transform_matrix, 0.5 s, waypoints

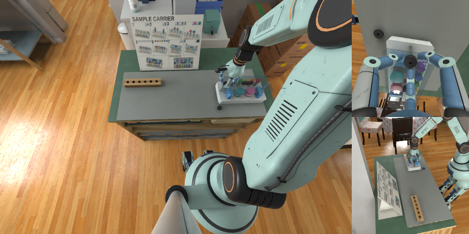R 434 -94 947, 0 -1 -100, 93 -37 0, 35, tips 0 -25 147, 22 13 147, -22 13 147. Base. Camera 29 208 1493, 36 -2 -93, -4 -100 0
matrix: 0.375 0.927 -0.003 0.434 0.927 -0.375 -0.011 -0.094 -0.011 0.001 -1.000 0.947; gripper: 0.035; thumb: 0.000 -0.025 0.147; index: 0.022 0.013 0.147; middle: -0.022 0.013 0.147
base: 0.000 0.000 0.000

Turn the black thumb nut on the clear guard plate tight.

matrix: -0.621 0.784 0.004 0.434 0.784 0.621 -0.009 -0.094 -0.010 -0.002 -1.000 0.948; gripper: 0.034; thumb: 0.000 -0.026 0.147
